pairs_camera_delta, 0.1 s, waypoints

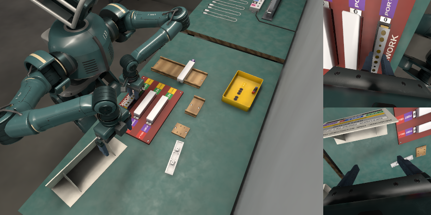R -149 107 787, 1 61 79, 56 -66 50, 110. L -138 -60 1150, 0 61 79, -87 -39 30, 24. Base. Camera 1682, -1 -61 -79

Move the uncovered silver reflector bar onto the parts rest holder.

R: position x=+0 y=+0 z=+1 | L: position x=+5 y=-6 z=+1 rotation rx=+0.1 ry=-0.2 rz=-0.4 grip=-5 | base forward=+0 left=+0 turn_left=+0.0
